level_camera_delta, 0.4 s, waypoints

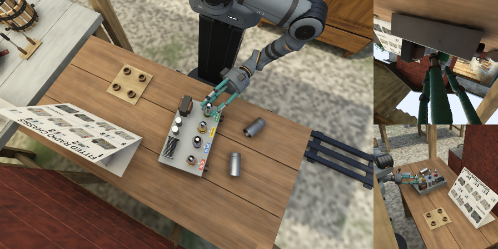R 54 716 291, -73 14 -67, 43 85 -30, 51. Base. Camera 820, -4 95 30, 100 4 0

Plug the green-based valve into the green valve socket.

R500498500500500500515
